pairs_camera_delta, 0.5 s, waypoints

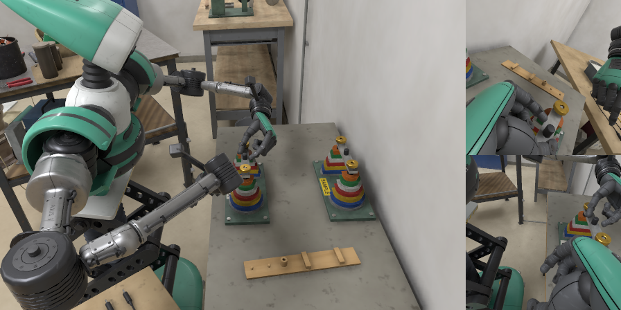R -88 98 899, -44 66 61, 27 -56 79, 25, tips 15 19 124, 15 74 126, 7 44 74, -10 40 66, -21 39 59. L 40 -6 1031, -60 76 -24, -71 -37 60, 14, tips 14 -26 125, 15 -68 125, 7 -43 72, -10 -42 64, -21 -39 58. Base. Camera 1531, -5 -83 -56

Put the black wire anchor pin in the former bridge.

R: position x=+0 y=+0 z=+0 grip=-1 thumb thumb_x=+0 thumb_y=+0 thumb_z=+0 index index_x=+0 index_y=+0 index_z=+0 middle middle_x=+0 middle_y=+0 middle_z=+0 ring ring_x=+0 ring_y=+0 ring_z=+0 little little_x=+0 little_y=+0 little_z=+0 | L: position x=+23 y=-48 z=-2 rotation rx=+4.0 ry=+2.0 rz=-3.3 grip=+6 thumb thumb_x=+1 thumb_y=+5 thumb_z=+0 index index_x=+0 index_y=-6 index_z=+0 middle middle_x=-1 middle_y=-1 middle_z=+2 ring ring_x=+0 ring_y=+2 ring_z=+2 little little_x=+0 little_y=+0 little_z=+0 | base forward=+0 left=+0 turn_left=+0.0
